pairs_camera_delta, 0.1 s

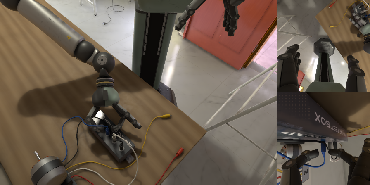R -103 129 616, 8 99 -13, 99 -5 16, 22, tips 0 -21 129, 23 102 129, 0 19 131, -23 102 129. L 190 -192 537, -7 62 78, -100 1 -10, 126, tips 0 76 145, 23 -74 147, 0 -74 147, -23 -74 147. Base. Camera 634, 7 -62 -78

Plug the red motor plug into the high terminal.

R: position x=-1 y=-8 z=+1 grip=-1 thumb thumb_x=+0 thumb_y=+0 thumb_z=+0 index index_x=+0 index_y=+1 index_z=-1 middle middle_x=+0 middle_y=+0 middle_z=+0 ring ring_x=+0 ring_y=+1 ring_z=-1 | L: position x=+0 y=+0 z=+0 rotation rx=+0.1 ry=+0.0 rz=+0.0 | base forward=+0 left=+0 turn_left=+0.0
